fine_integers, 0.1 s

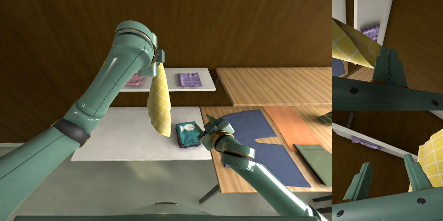R 424 -153 1220, 88 19 -43, -41 77 -50, 51. L 539 39 1428, 82 -13 -56, 56 0 83, 2. Base. Head 0 48. Camera 92 0 1659, 67 0 -74, 0 -100 0
42433,-15306,121980,-7835,18659,-2347,5097,53853,3900,142800,16592,15410,7404,180,0,0,0,16,8363

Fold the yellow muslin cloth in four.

42413,-15305,121989,-7839,18657,-2340,5097,53827,3907,142815,16591,15413,7399,25,-2,1075,0,14,8363
